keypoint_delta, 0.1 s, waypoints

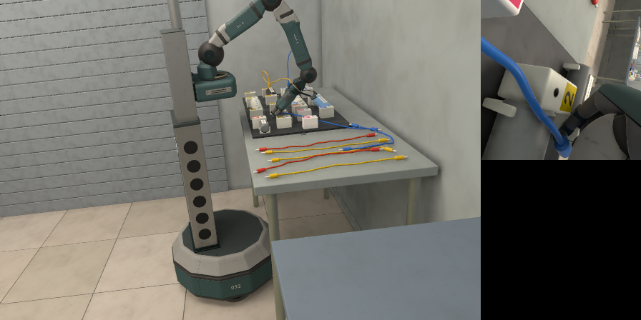R 120 510 1720, -40 71 58, -68 19 -70, 14, tips 15 26 124, 16 67 125, 6 43 73. Base. Camera 1371, -4 39 92, 100 10 0

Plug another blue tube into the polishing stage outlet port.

R501489495503502500503502501t501500500i500500500m500500501 B500500500
